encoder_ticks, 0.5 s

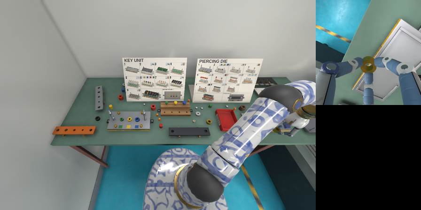R joints 44 53 -37 67 30 70 -80, 319 -524 75, -1 0 -100, 100 0 -1, 22, tips 0 -20 146, 18 11 146, -15 9 146. Torso joints 519. Base. Camera 15 150 686, 61 0 -79, 0 -100 0
2550,2651,1624,2806,2395,2841,1137,22,0,-20,146,18,11,146,-15,9,146,519,0,0,2048

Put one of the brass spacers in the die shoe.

2336,2461,1562,3120,2355,2740,1201,7,0,2,134,-8,-5,129,9,-7,129,520,0,0,2048
